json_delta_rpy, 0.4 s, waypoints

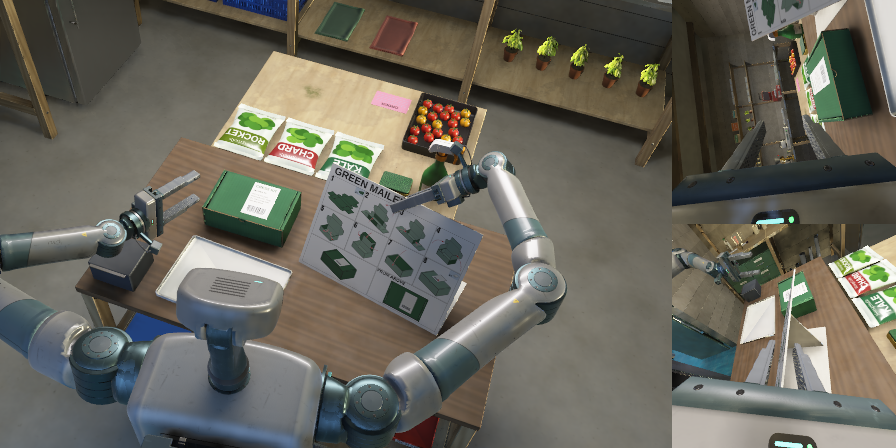R 693 -251 242, -7 79 -61, 81 -32 -50, 34. L 657 265 221, 85 -50 -14, -12 7 -99, 69. Base. Camera -429 -184 1529, 62 5 -78, 16 -98 7

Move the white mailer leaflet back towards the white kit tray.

{"right": {"position": {"x": 8.9, "y": -3.1, "z": 15.4}, "rotation": {"roll": 0.0, "pitch": 0.1, "yaw": 0.1}}, "left": {"position": {"x": 0.3, "y": 0.0, "z": -0.2}}, "base": {"forward": -0.1, "left": 0.0, "turn_left": 0.0}}
